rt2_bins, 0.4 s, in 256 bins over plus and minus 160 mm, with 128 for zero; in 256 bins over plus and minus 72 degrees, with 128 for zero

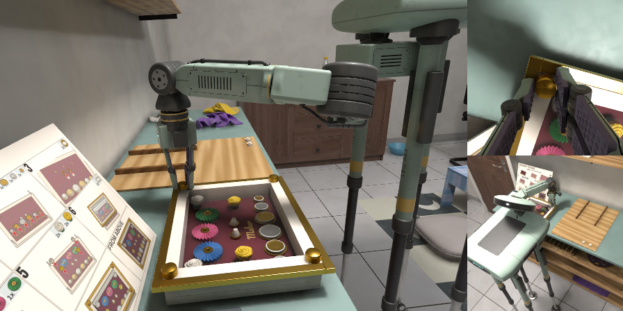R 701 147 76, 1 0 -100, -96 -27 -1, 23. Base. Camera 621 828 383, -7 -93 -35, -99 9 -5

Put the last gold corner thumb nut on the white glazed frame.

0 130 128 128 128 128 128 255 128 128 128
